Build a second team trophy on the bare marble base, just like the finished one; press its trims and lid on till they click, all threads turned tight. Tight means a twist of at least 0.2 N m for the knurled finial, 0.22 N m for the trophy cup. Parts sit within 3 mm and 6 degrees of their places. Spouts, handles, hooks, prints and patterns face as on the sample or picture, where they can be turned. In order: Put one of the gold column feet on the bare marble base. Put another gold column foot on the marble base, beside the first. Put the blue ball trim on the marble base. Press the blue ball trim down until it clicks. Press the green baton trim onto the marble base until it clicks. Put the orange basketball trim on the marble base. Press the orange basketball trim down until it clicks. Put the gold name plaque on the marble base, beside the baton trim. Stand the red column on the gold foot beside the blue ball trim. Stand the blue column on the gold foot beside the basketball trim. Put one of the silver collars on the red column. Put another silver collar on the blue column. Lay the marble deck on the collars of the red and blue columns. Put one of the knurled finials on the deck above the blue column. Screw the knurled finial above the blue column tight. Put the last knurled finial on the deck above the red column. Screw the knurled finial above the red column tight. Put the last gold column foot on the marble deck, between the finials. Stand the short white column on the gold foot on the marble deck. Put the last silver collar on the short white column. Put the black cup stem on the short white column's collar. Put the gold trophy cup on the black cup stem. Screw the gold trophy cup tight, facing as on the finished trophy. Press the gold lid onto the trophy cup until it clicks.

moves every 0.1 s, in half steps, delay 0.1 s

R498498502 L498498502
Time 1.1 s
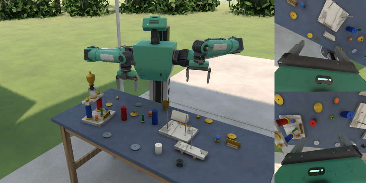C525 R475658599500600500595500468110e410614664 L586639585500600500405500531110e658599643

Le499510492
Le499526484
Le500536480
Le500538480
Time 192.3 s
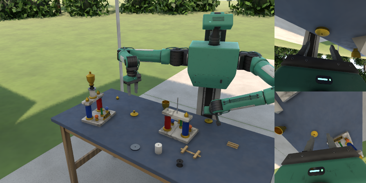C525 R484667604500600500419500441044e471623698 L613704597505567574400500506071e692631530

R489530604500522500500e540508606
R486532602500522500500e550512605 Le500502500
R482532601502520500500e555510600
R478532600502522500500e560504595
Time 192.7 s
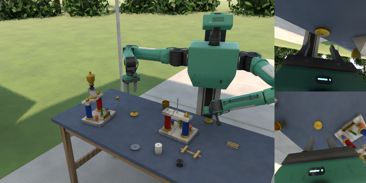C525 R481674627500600500411500455044e482625722 L613704597505567574400500506071e692631530

R472534601500522500500
R467534598500522500500
R463534596500522500500
R459534595500522500500e564500559
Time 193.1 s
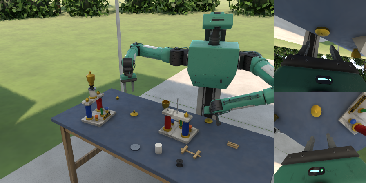C525 R475682648500600500405500470044e497624740 L613704597505567574400500506071e692631530

R454534592500522500500e558508548
R450532591500522500500e552506541
R447532589502520502500e542498531
R447534587502520502500e538500528
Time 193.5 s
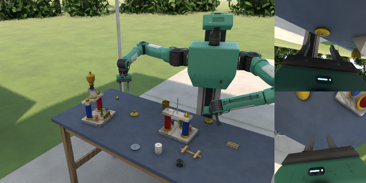C525 R463691670501600500401501488044e509625750 L613704597505567574400500506071e692631530

R447534587500522500500e530506519
R449534585500522500500e525508516
R460540568500516502500e514508508
R472546548500512502500e507508505
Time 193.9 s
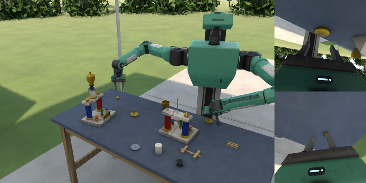C525 R452699688501600500400501503044e514627754 L613704597505567574400500506071e692631530

R487544527e502512502
R496534511
R500520502
hold
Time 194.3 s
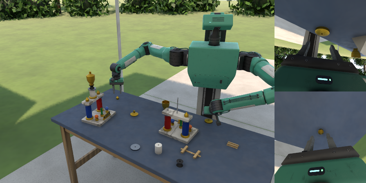C525 R450707691501600500400501506044e514629753 L613704597505567574400500506071e692631530

hold
hold
hold
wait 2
R502512502
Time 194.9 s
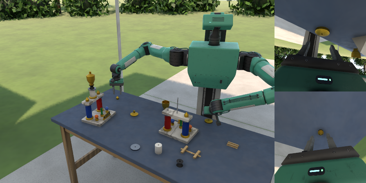C525 R450707691500600500400500506044e514629753 L613704597505567574400501506071e692631530

R500530502
R500540500e493514495
R500540498e490520492
R500532500
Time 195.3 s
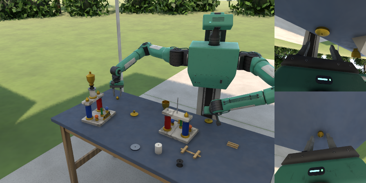C525 R450715691501600500400501506044e513631752 L613704597505567574400501506071e692631530

R502520502
hold
hold
R502498502500500500460
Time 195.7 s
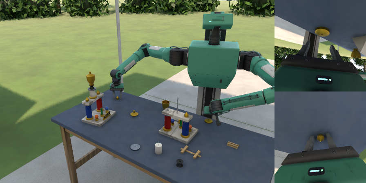C525 R450718691501600500400501506044e512632752 L613704597505567574400501506071e692631530

R502498500500500500460
R500498500500500500460
hold
R502498502
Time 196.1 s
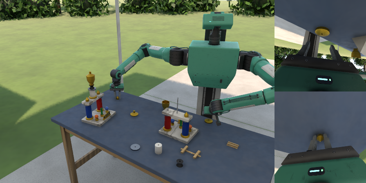C525 R450718691501600500400501506023e512632752 L613704597505567574400501506071e692631530

hold
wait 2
R502478502
R502460500
R506446491500496502500e507488507
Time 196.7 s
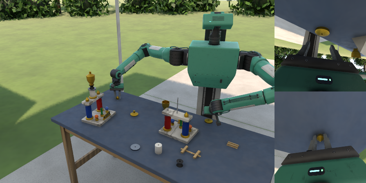C525 R450716691501600500400501506023e513630752 L613704597505567574400501506071e692631530

R510442476500490502500e500488502
R519446450500480500500e484488491
R527456424500472500500e470492481
R532462409500466500500e458498471
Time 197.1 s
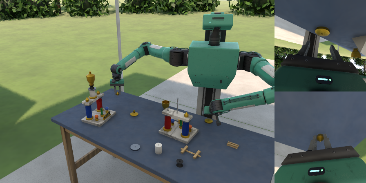C525 R453704683500600500400500495023e510628751 L613704597505567574400500506071e692631530

R533462404500464500500
R536464408500464498500
R538464410498464498500e452498460
R542464411498462500500e451504454
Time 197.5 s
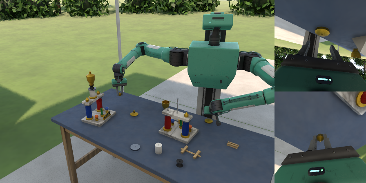C525 R459697663500600500405500469023e500627743 L613704597505567574400501506071e692631530

R545466414500464500500e448500449
R550468418500464500500e449498444
R552468419500464500500e451500446
R557468424498464500500e455500441
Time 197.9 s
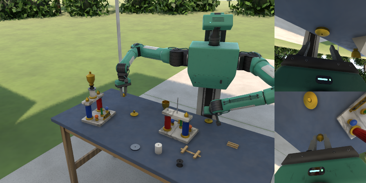C525 R469690644500600500417500444023e489627732 L613704597505567574400501506071e692631530

R561470426500464500500
R564470429500464500500
R567470431500462498500
R569470432500464498500
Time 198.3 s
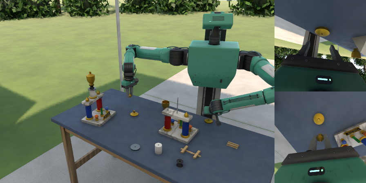C525 R483683626500600500438500421023e479625718 L613704597505567574400501506071e692631530

R571470432498464500500
R569472434500464500500
R569472432500464500500
R571472432500464500500
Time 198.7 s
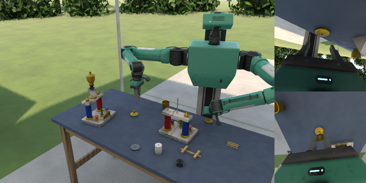C525 R498677611500600500462500408023e471623699 L613704597505567574400501506071e692631530

R571472432500464498500
R569472432500464498500
R569472432498464500500
R569472434498464500500
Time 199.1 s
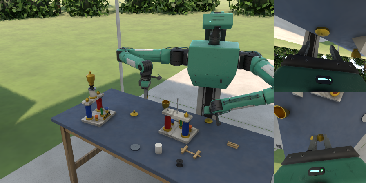C525 R512672595500600500488500401023e466621675 L613704597505567574400501506071e692631530

R569470434500462500500e501478386
R569470432500462500500e509474384
R571470432500464500500e514480388
R569472434498464498500e523484392
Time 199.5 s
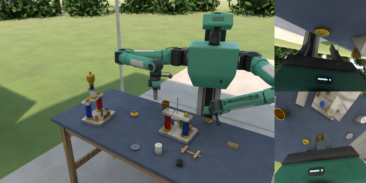C525 R525666582500600500513500401023e468617651 L613704597505567574400501506071e692631530

R564478439498466498500e527482403
R552488452498474500500
R540504464500480500500 L502498502
R525532479500488500500
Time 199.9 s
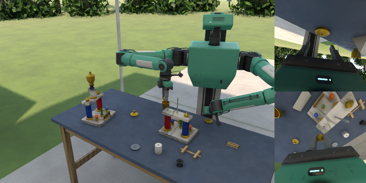C525 R538664569500600500537500407023e472614634 L613704597505567574400500506071e692631530

R510552490500494500500
R504550499
R502538502
R502520502
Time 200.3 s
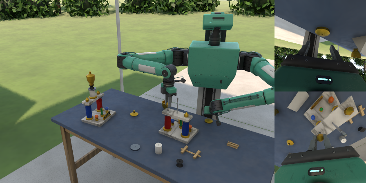C525 R539673568500600501539500408023e473619632 L613704597505567574400501506071e692631530

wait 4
R500498502
hold
hold
hold
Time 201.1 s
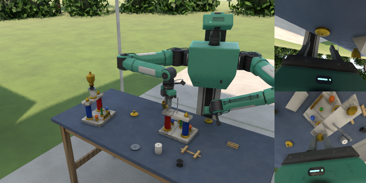C525 R539675568500600500539500408023e473619632 L613704597505567574400500506071e692631530

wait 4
R500502502
R501506504
R503508504
R502508502
R502508502
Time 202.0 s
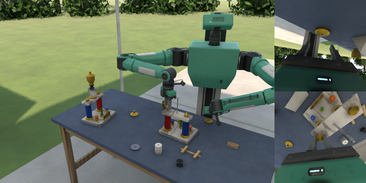C525 R539676568500600500539500408023e473620632 L613704597505567574400500506071e692631530

R502508502
R502498502
hold
hold
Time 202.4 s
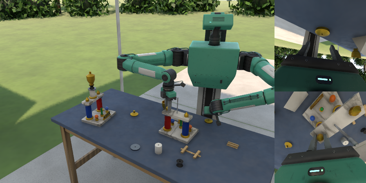C525 R539677568500600500539500408023e473620632 L613704597505567574400500506071e692631530

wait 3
R500498502
hold
R498500500
R500500500
R502498500
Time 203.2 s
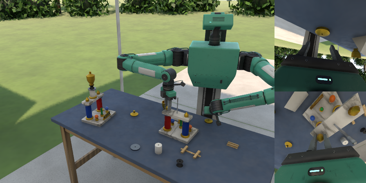C525 R539677568501600500539500408023e473620632 L614704597505567574400500506071e692631530

hold
R504498501
R505498503
R503498506
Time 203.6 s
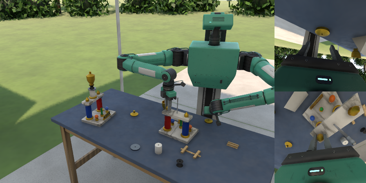C525 R539677568500600500539500408023e473620632 L613704597505567574400500506071e692631530

R499498504
hold
R498498502
hold
R500500502
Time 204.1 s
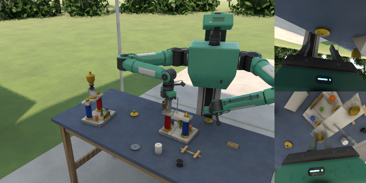C525 R539677568500600500539500408023e472621632 L614704597505567574400500506071e692631530

hold
R502500502
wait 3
R500500502
R500502502
R500504502
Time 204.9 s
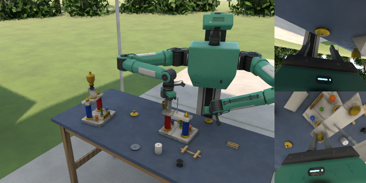C525 R539678568500600500539500408023e472621632 L614704597505567574400500506071e692631530

R500506502
hold
R500498502500500500500
hold
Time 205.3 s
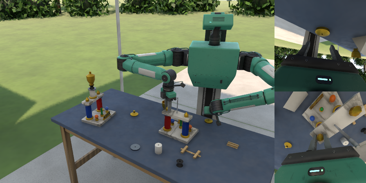C525 R539678568501600500539500408023e472621632 L614704597505567574400500506071e692631530

hold
hold
hold
hold
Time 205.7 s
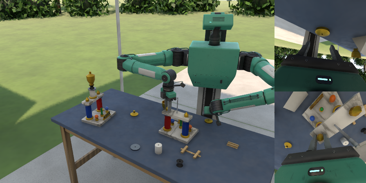C525 R539678568501600500539500408023e472621632 L614704597505567574400500506071e692631530

hold
R500498502500530500504
R500498502500564500500
R500498502500588500500
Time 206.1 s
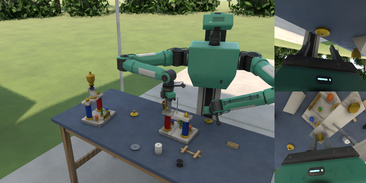C525 R539678568501600500518500402024e472621632 L614704597505567574400500506071e692631530

R500498502500600500500
R500498502502606500500e503496495
R500498502502608500500
R500498502502608500500
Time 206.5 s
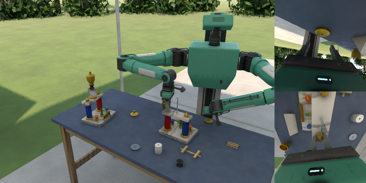C525 R539678568501600500445500417024e473621632 L614704597505567574400500506071e692631530

R500498502502608500500
R500498502502608500500e500496498
R500498502502604500500
R500498502502582500500
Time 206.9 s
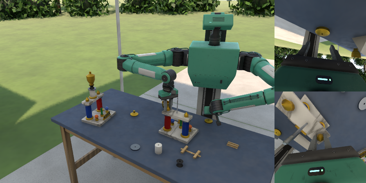C525 R539678568501600500402501480024e472621632 L614704597505567574400500506071e692630530

R500498502502552500510
R500498502500498500507
R500498502500450500500
R502498502500416500500e503494495
